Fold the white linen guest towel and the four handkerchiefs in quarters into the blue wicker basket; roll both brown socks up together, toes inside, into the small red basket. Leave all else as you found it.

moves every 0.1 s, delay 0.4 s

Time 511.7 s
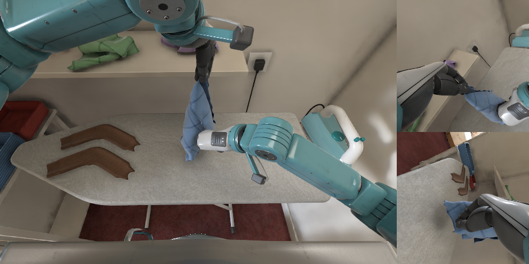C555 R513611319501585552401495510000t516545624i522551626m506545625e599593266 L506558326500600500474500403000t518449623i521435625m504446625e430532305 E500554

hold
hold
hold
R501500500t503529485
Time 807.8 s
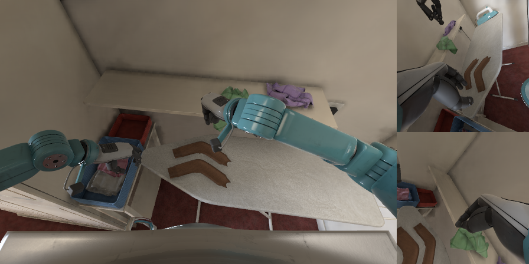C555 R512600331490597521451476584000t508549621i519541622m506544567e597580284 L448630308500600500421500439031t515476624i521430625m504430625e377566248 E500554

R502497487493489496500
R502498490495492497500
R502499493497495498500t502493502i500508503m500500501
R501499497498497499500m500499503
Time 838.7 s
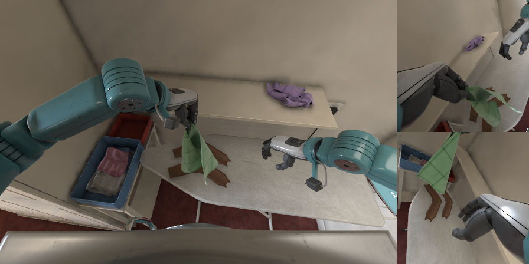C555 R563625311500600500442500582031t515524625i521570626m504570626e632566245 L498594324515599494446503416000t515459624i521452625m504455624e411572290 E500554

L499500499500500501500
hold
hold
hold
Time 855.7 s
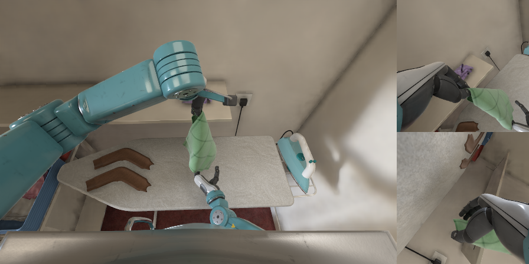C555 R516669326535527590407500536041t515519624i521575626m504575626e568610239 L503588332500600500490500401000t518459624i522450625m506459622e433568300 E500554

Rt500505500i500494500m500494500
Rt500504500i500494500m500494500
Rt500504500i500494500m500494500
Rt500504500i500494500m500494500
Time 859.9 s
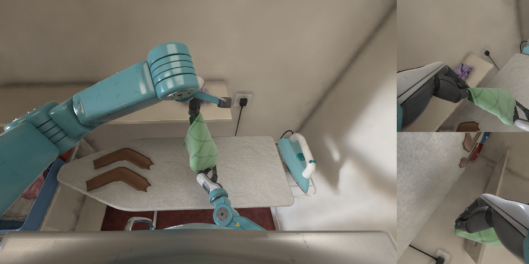C555 R519666325536533587407499538000t515541625i521548625m508548626e571610235 L501589331500600500487500401000t518459624i522450625m506459622e430569299 E500554

R516478501488504507500 L484512497500507499500
R515478501487504507500 L485513497500507499500e475500488
R512478500487503508500 L485514496500507500500m500502499e477500488
R510477500487503508500 L485514496500507500500
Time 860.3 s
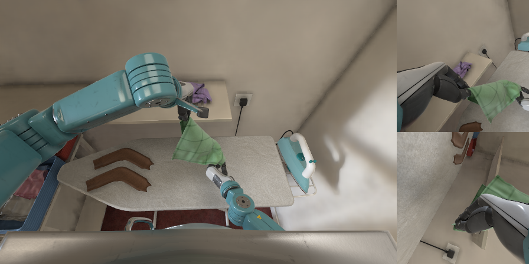C555 R528658325535550579410496542000t515541625i521548625m508548626e579609227 L494593330500600500478500402000t518459624i522450625m505461621e420571295 E500554

R509476501488504508500 L485515496499507500500
R508475502488504507500 L484517496499507500500
R507474502487504507500 L484519496500507500500
R506473502487503508500 L485520495500508500500
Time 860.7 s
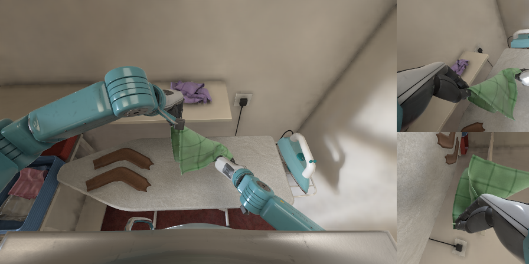C555 R534650325533565568412495547000t515541625i521548625m508548626e593605234 L488598328500600500469501405000t518459624i522450625m505461621e410571289 E500554

R506472502488503508500 L486521495500508500500
R506472503488504508500 L487523495500507500500
R504472502488504508500 L489524495500507500500
R503472502488503507500 L491524496500507500500
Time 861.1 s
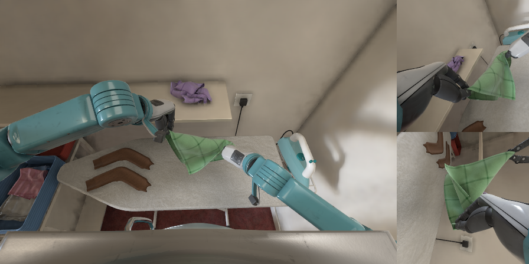C555 R538638325527582551416494554000t515541625i521548625m508548626e601601242 L480606326500600500458500409000t518458624i522450626m505462620e401572282 E500554

R502474502488503507500 L494524496501506501500
R501474502490503506500 L498524495502506502500
R498474502492503505500 L502524494504505504500
R494475501492502504500e498491521 L504525494505505506500
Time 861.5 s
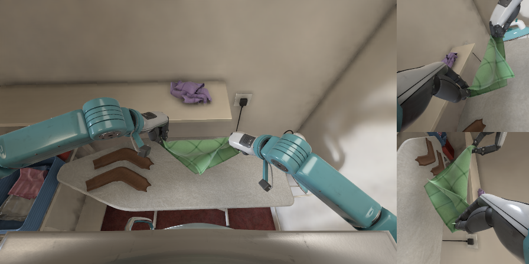C555 R540627325519592534419494559000t515541625i521548625m508548626e605596250 L475615324500600500448500415000t517458624i522450626m505462620e394573275 E500554

R490476501493502504500e495491523 L506527494506505507500
R487476502493502504500 L508528494506504507500
R484476502493502504500 L510528493506504507500
R482476501494502504500 L511528494506504507500
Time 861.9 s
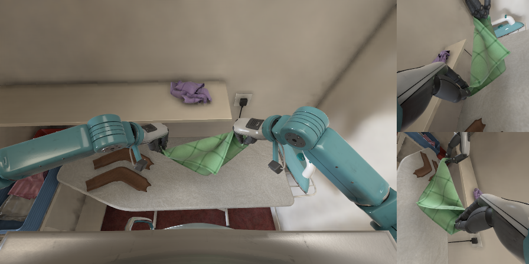C555 R540617325512597521422496562000t515541625i521548625m508548626e605593258 L473625323498600502441500419000t517458624i522450626m505462620e393576271 E500554

R482479501494502504500 L512526494505504506500e515514500
R483482501495501503500 L512522495504504505500
R487487501496501502500 L510517497503503504500
R491491500497501502500 L508513497502502502500
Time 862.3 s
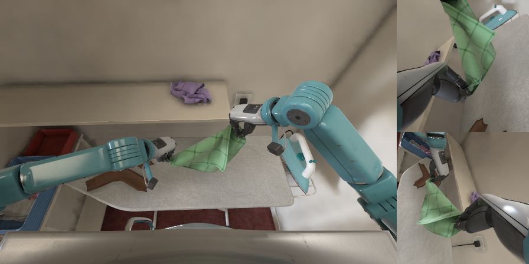C555 R535606325506599510424498565000t515541625i521549625m508548626e601591268 L476637320488599511436501423000t517458624i522450626m505462620e398583270 E500554

R495495500 L504507498501501501500
hold
hold
hold
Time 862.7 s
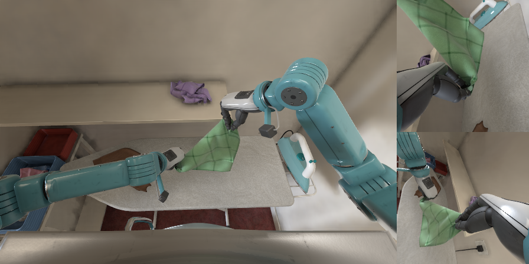C555 R527597325502600501426500567000t515541625i521549625m508548626e594589276 L481648318480596519431500428000t517458624i522450626m505462620e405588270 E500554

hold
hold
hold
hold
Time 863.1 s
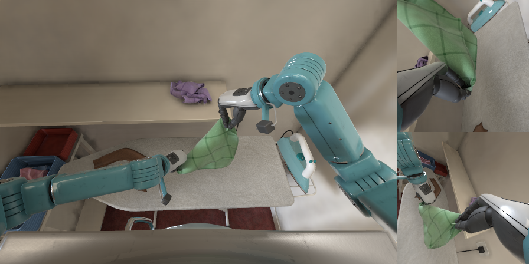C555 R525596325501600500426500567000t515541625i521549625m508548626e592589278 L482650318479596520430500428000t517458624i522450626m505462620e406589269 E500554

hold
hold
hold
hold
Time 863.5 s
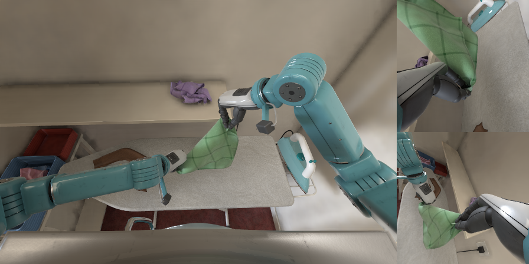C555 R525596325501600500426500567000t515541625i521549625m508548626e592589278 L482650318479596520430500428000t517458624i522450626m505462620e406589269 E500554

hold
L500499499501500501500t502473487i497521490m500500499
Lt500485493i498512495m499492503
L500498498502500502500t498505500i500493501m499479505
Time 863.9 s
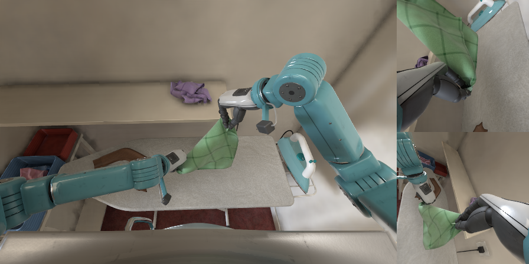C555 R525596325501600500426500567000t515541625i521549625m508548626e592589278 L482650318479596520431500428000t517458624i522450626m505462620e406589269 E500554

L500497497503500503500t498519502i501484500m499476505
L501496496503500503500t498521501i499482499m500471504
L501496496503500504500i499481499m501482501
L501496496504501504500t500506499i499493499m500491500
L501496496504501504500t500501500i500499500m500498501
